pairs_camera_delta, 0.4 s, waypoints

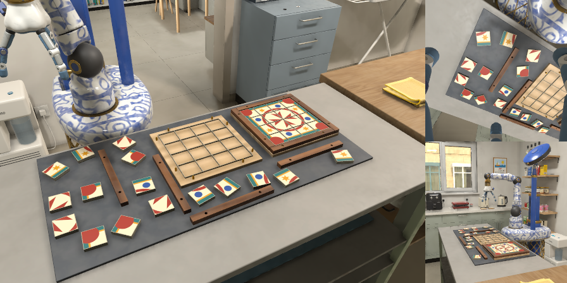R -406 -182 818, -2 79 61, 89 -26 36, 142, tips 0 -82 147, 71 41 147, -71 41 147. Base. Camera 680, 1 -79 -61

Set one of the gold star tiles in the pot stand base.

position x=+0 y=-1 z=+1 rotation rx=-0.1 ry=+0.0 rz=+0.0 | base forward=+7 left=-1 turn_left=+0.7
